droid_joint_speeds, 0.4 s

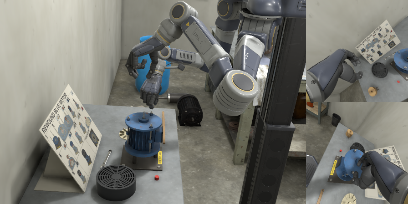R joints 56 13 -74 100 41 -80 -51, 389 -56 228, 0 -1 -100, 30 96 -1, 10, tips 17 29 106, 18 65 108, 6 43 74, -10 40 66, -21 39 59. L joints 64 73 -67 125 59 -91 42, 435 219 481, 3 1 -100, -99 11 -3, 26, tips 15 -27 124, 24 -67 125, 7 -67 125, -10 -40 66, -21 -39 59. Torso joints 818. Base. Camera 406 1308 898, -1 -90 -43, -100 -2 5

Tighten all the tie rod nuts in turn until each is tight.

[-0.14, 0.22, 0.00, -0.30, 0.28, 0.10, -0.27, 0.90, 0.000, 0.000, 0.000, 0.000, 0.000, 0.000, 0.000, 0.000, 0.000, 0.000, 0.000, 0.000, 0.000, 0.000, 0.000, 0.00, 0.00, 0.00, 0.01, 0.00, 0.00, 0.00, 0.73, 0.000, 0.000, 0.000, 0.000, 0.000, 0.000, 0.000, 0.000, 0.000, 0.000, 0.000, 0.000, 0.000, 0.000, 0.000, 0.001, 0.000, 0.000, 0.000]
